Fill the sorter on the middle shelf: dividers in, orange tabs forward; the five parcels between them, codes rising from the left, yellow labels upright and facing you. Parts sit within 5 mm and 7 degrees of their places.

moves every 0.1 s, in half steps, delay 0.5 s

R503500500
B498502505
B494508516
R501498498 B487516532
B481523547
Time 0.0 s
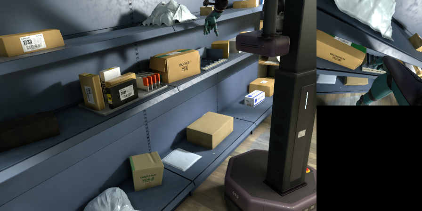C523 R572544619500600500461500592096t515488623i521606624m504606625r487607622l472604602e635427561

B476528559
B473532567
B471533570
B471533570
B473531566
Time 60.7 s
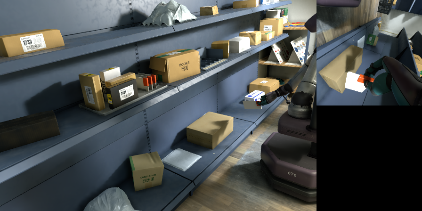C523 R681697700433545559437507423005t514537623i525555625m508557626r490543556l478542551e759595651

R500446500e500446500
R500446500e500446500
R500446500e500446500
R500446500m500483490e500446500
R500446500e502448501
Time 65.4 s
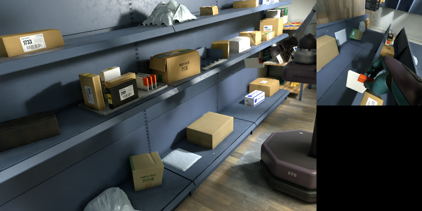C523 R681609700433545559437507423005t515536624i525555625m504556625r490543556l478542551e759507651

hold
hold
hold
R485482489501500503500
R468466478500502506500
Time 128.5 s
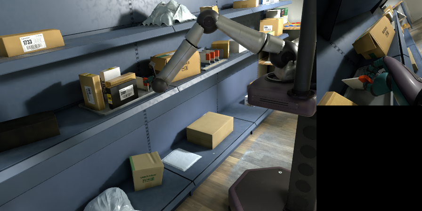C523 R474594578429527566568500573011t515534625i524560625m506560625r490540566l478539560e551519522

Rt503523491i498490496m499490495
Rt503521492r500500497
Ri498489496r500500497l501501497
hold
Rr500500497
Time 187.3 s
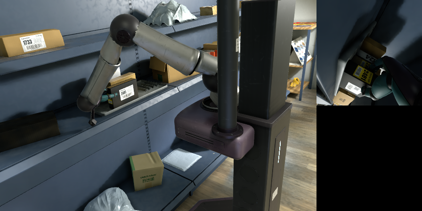C523 R433591528566517573426500567034t515520625i523569625m506569626r490541566l478539560e473512447

Rr500500497
Rr500500497l500500498
hold
Ri496477492r500501497l500500498
hold
hold
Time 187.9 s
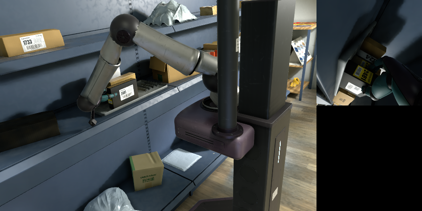C523 R433591528566518573426500567032t515522624i525569626m506569625r490541561l479540555e473512447

R502488501504500495500r500501499l500501499
R502476501510500491500
R503466499513500488500
R506462496512500490500m500482492r499501499l500501499
R512462492509500493500
R518466486506496496500
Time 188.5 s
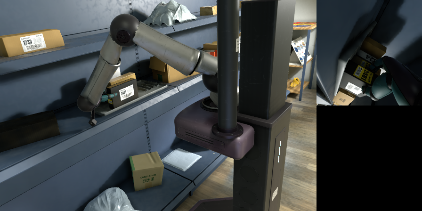C523 R433591528566517573426500567032t515522624i523569626m506569625r490541557l479540552e473512447

R533474474503492497500
R547484460501484498500
R567490442500476500500e551444456
R584492427499470502500e565436448
R599494416497464501500e577434446
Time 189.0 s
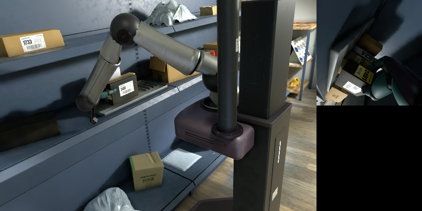C523 R434584527566508575425500566032t516522624i523569626m507569626r490543556l478542551e475511445

R605496412497462501500
R601502417496462500500
R591508426495466502500
R572508440495472502500
R553508456496480500500
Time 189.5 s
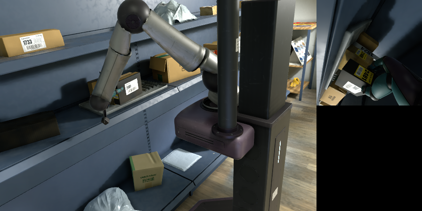C523 R446582516553508585415500553031t516522624i523569626m507569626r490543556l478542551e485499437

R533504474498488499500
hold
hold
hold
hold
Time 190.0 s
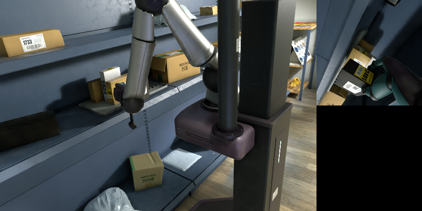C523 R462583502532512594405500532031t516522624i523569626m507569626r490543556l478542551e498490431

B500498500
B500494500
B499488500
R504498501 B499481500
B499475500
B498469499
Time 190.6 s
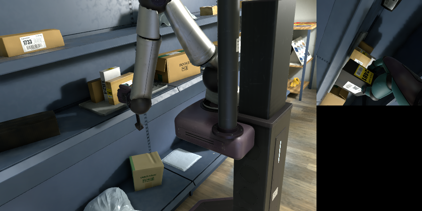C523 R464584501529512595404501529031t516522624i523569626m507569626r490543556l478542551e499490431

B498463499
B498457499
B498453500
B497448499
B497443499
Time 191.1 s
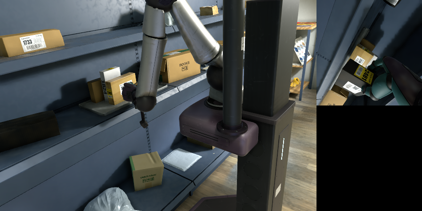C523 R470584507529512595404501530031t516522624i523569626m507569626r490543556l478542551e507490438

B496439499
B496436499
Ri498478493m498481491 B496433499
B497430499
B497428499
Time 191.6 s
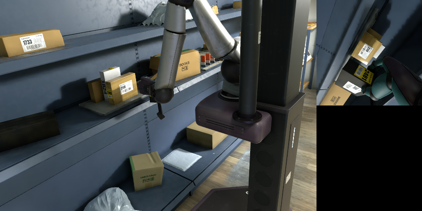C523 R489584524530512595405501530031t516522624i523569626m507569626r490543556l478542551e526490456

B496427499
B496426499
B496425499
B496426499
B496427499
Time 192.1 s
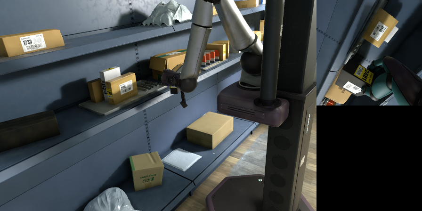C523 R516584548530512595405501530031t516522624i525569626m505569625r490543556l478542551e553490481

B496428499
B496429499
B496432499
B497436499
B497439499
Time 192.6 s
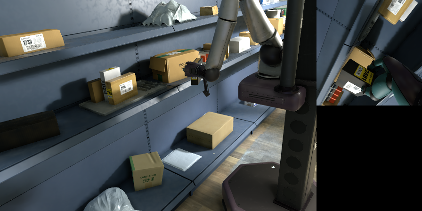C523 R545584576530512594405501531031t516522624i525569626m505569625r490543556l478542551e583490508

B497443500
B497447500
B497452499
B497457499
B498463499
